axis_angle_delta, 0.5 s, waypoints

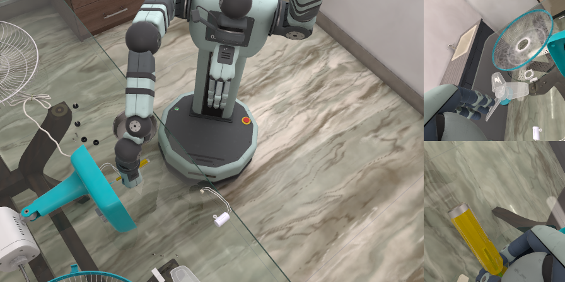R 578 -245 52, -37 -52 -77, 55 55 -63, 0, tips 13 33 103, 15 40 103, 5 39 52, -9 36 47. L 484 -17 423, 0 0 -100, -100 0 0, 81, tips 13 10 103, 18 -89 104, 3 -89 105, -11 -90 102. Camera 1059 -27 1133, -51 3 -86, -13 99 11

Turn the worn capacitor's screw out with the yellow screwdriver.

right position: 0.4 0.2 -0.1; rotation: 0.70 -0.71 -0.12 22.5; thumb: 0.3 2.7 -1.4; index: 0.5 -2.2 -1.4; middle: 0.0 -0.1 0.1; ring: 0.0 0.0 0.0
left position: 0.0 -0.1 0.0; rotation: 0.02 -1.00 -0.02 0.1
